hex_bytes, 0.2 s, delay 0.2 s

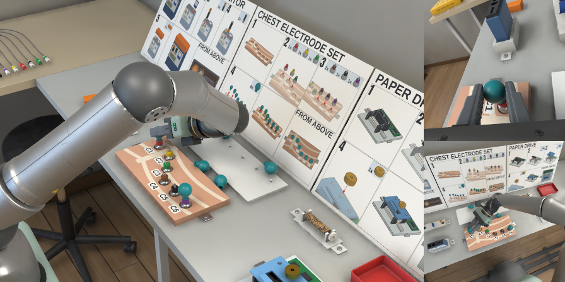R -138 806 1280, -74 45 49, 66 35 67, 27. Camera 1707, -1 55 84, 100 2 0

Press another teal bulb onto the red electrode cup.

7F07FF7FD80B8018069DE
